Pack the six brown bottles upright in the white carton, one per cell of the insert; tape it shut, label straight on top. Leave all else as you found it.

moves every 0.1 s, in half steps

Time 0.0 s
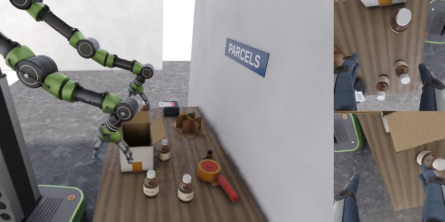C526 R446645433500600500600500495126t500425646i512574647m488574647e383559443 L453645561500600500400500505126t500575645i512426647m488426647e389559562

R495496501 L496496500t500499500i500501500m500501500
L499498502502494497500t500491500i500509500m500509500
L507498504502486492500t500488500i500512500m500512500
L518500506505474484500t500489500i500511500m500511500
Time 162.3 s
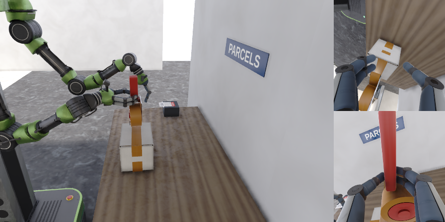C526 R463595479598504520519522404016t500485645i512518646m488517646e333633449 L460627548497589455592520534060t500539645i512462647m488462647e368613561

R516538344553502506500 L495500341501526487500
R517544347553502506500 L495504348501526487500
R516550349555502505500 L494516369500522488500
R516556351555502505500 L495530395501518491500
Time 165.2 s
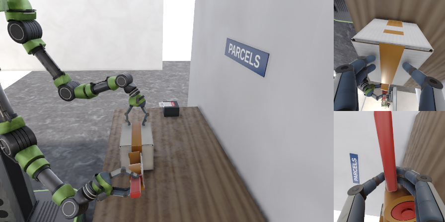C526 R473651409598497519508596475016t500486644i512518646m488519646e355627432 L460645510499590457599507514059t500538646i512462647m488462647e361617548

hold
R500498504
R501498505
Lt500508501
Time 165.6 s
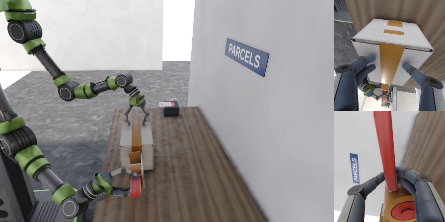C526 R473651409598497519508596475016t500485644i512518646m488518646e355627432 L460645510499590457599507514059t500538646i512462647m488462647e361617548

hold
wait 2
R500498507501500503500
R500498512500502504500
R498498515 Lt500509500
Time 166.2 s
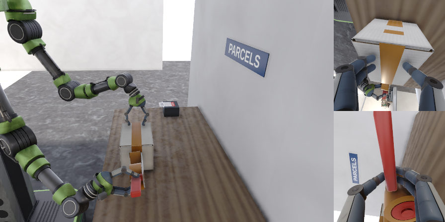C526 R473651410598498519507596474016t500485644i512518646m488518646e355627433 L460645510499590457599508514059t500538646i512462647m488462647e361617548

R497498517500502504500
R497500517499502506500
R500500516499502506500
R499500518499502506500
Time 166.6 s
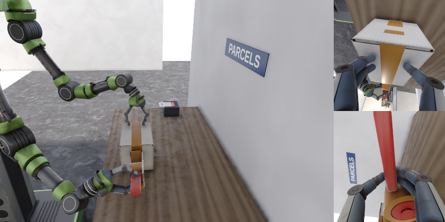C526 R473651412598500518505596473016t500485644i512518646m488518646e352628435 L460646510499590457599508514060t500539645i512462647m488462647e361617548

R499500518499502506500
R499500518
R500500516499500506500
R499500521499500506500 Lt500509501
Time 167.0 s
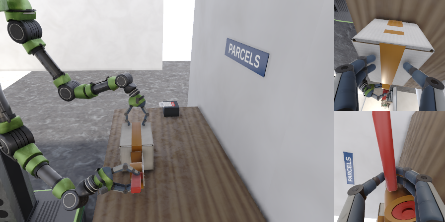C526 R473652414599504517501596471016t500486644i512518646m488519646e350629437 L460646510499590457599508514060t500539645i512462647m488462647e361617548

R500496500502500501500 L499500502500500500500
Rm500476490
hold
Lt500506501
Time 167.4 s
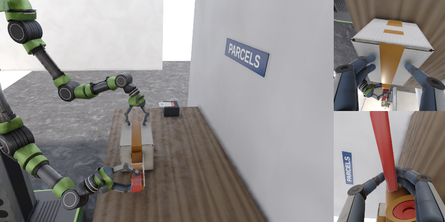C526 R473652414598504517501596471016t500486644i512518646m488519647e349629437 L460645510500590457599507514064t500543646i512462647m488462647e361618548

Lt500504501
Lt500503501
R498492503501500503500 L498504503t500501501
R499482509500500507500 L497508505500500504500t500500499
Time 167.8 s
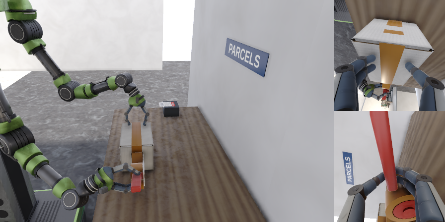C526 R473652414598504517501596472016t500486644i512518646m488519647e349629437 L460645510500590457599507514065t500544647i512462647m488462647e361618548

R498468511 L496512507500500507500t500499500
R497458510497500505500 L493516508499500509500t500499500
R496442507490500501500t500522490 L492518509t500498500
R497422505480500498500 Lt500497500
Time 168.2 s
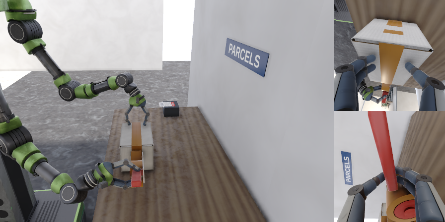C526 R473648414598508517498595470016t500486644i512517646m488519647e346630439 L460645510499590457599508514064t500543646i512462647m488462647e362617549

R499398509466500494500 Lt500496500
R498380515455500494500
R497370528442500491500 L491518507502498508500t500495500
R493368547433498491500 Lt500495500
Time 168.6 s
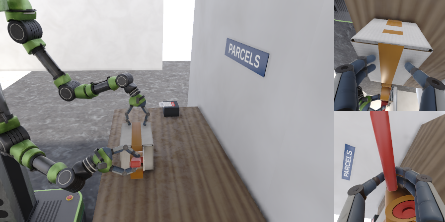C526 R473630416599508515500586449016t500485644i512517646m488519647e343631441 L460645510499590456599507513063t500543645i512462647m488462647e361617549

R490374568427498489500 Lt500494500
R486380582426498488500
R485390596424500487500 Lt500493501
R483402606424500487500
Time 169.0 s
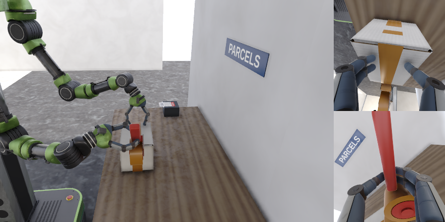C526 R472612427599508512505559420016t500485645i512517646m488518646e340632443 L460646510499590456599507514062t500542645i512462647m488462647e362617549

R483418615426500488500
R481432619427498489500 Lt500492500
R482448613432498490500
R482462601441498490500 Lt500492500
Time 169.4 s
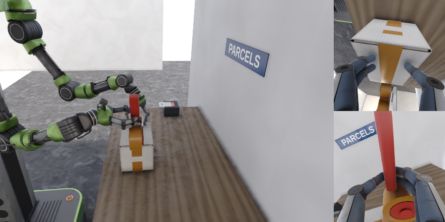C526 R469601445599506510508523403016t500485645i512517646m488518646e338632446 L460645511500590456599507514062t500541646i512462647m488462647e361617549

R487474585453500493500 Lt500492500
R489482570464500495500 Lt500492500
R491490558472500497500
R491494550474498496500 Lt500492500
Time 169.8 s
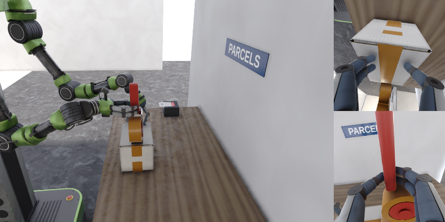C526 R467598457600505508508500400016t500484645i512517646m488517646e336632448 L461645511500590456599507514061t500540646i512462647m488462647e362617549

R493496540480498498500 Lt500491500
hold
hold
hold
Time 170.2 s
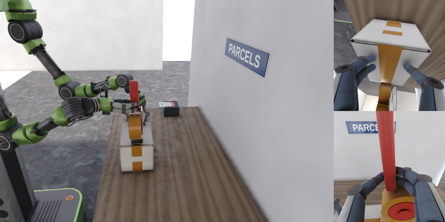C526 R466598461600505508509492401016t500484645i512517646m488517646e336632448 L461645511500590456599507514060t500539646i512462647m488462647e362617549

R498498503498500499500
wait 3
R496496502497500501500
R497498501
R497504501499498502500
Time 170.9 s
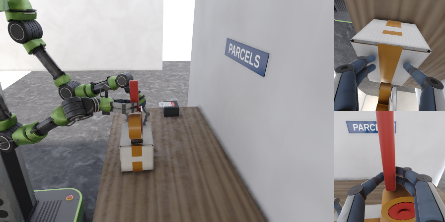C526 R466598461600505508509491401016t500484645i512517646m488517646e336633448 L461645511500590457599507514060t500539646i512462647m488462647e362617549

R498510499499494502500
R498516499501492503500
R498518499501492503500
R497512501501494503500 Lt500492499
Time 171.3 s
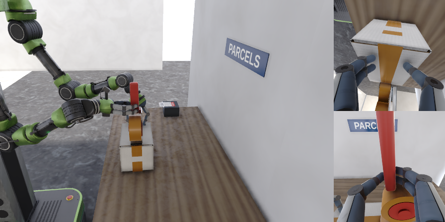C526 R466600461599506512512492401016t500484645i512517646m488517646e336632448 L461645511500590457599507514060t500539646i512462647m488462647e362617549

hold
hold
R499508502
hold
hold
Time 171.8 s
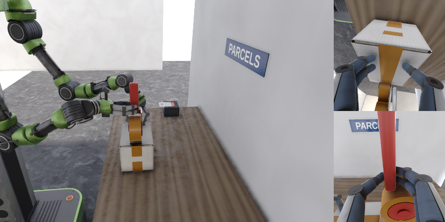C526 R466600461599506513514492401016t500484645i512518646m488517646e336632448 L460646511499590457599508514058t500537645i512462647m488462647e362617549

R500494496502500501500 Lt500495501
R504482486506502501500 Lt500496501
R506482462520502502500
R509486438533502503500 Lt500497501
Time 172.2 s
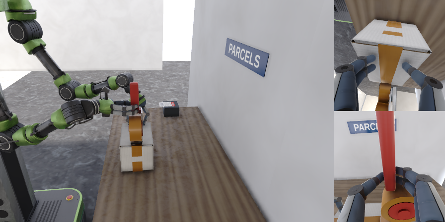C526 R467599458599506513513498401016t500484645i512517646m488517646e337632448 L460646511499590457599508514057t500536645i512462647m488462647e362617549

R510504408550500506500 Lt500498501
R514520387562500509500
R516538372571502510500 Lt500499501
R518552369575502510500
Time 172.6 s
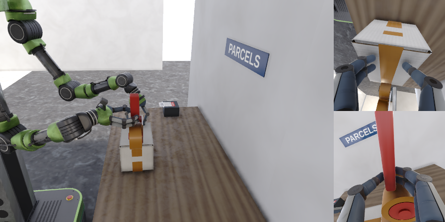C526 R470602441599507515513531406016t500484645i512517646m488517646e340632445 L460645511499590457599508515058t500537646i512462647m488462647e362617549

R515568374578502509500
R514584383578502509500 Lt500499501
R512598393577502511500 Lt500500501
R511608404575502510500 Lt500501500
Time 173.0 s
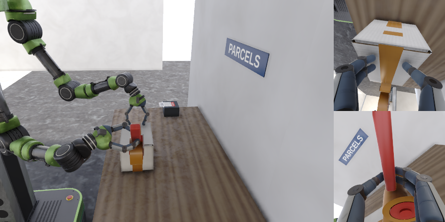C526 R472616423598506518509567426016t500484645i512517645m488517646e343631441 L460645511499590457599508515058t500537646i512462647m488462647e361617549

R509618419571502510500t500524489i500479491
R507626434567502509500
R504632454562502509500
R501634468555502509500 Lt500501501
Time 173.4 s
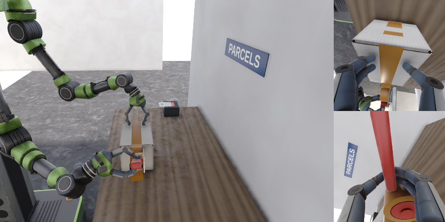C526 R474635412598504520505589454016t500485645i512517645m488518646e347630437 L460646511499590457599508515059t500538645i512462647m488462647e361617549

R499620486544502508500
R498600499532502505500 Lt500502501
R496566511
R496540519
